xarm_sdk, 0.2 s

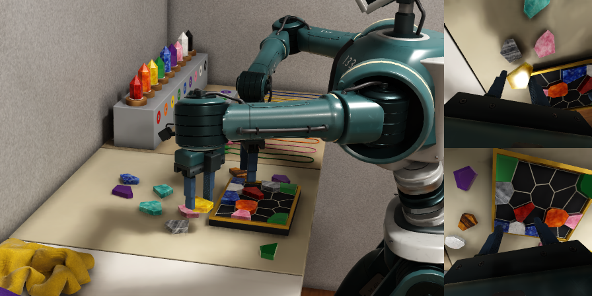R 346 -95 76, 1 1 -100, -43 90 1, 66. L 408 95 75, 0 1 -100, -42 -91 -1, 46. Base. Camera 17 1420 715, 24 -91 -35, -96 -26 3
right.set_servo_cartesian([345.9, -94.6, 75.6, 179.6, 0.5, -154.4])
right.set_gripper_position(509)
left.set_servo_cartesian([408.3, 94.9, 74.9, -179.6, 0.4, -24.8])
left.set_gripper_position(355)
base.move(0.0, 0.0, 0.0)

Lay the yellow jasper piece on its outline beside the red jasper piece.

right.set_servo_cartesian([382.1, -143.8, 75.6, 180.1, 0.5, -145.4])
left.set_servo_cartesian([383.3, 44.6, 74.9, -179.9, 0.3, -24.8])
left.set_gripper_position(309)
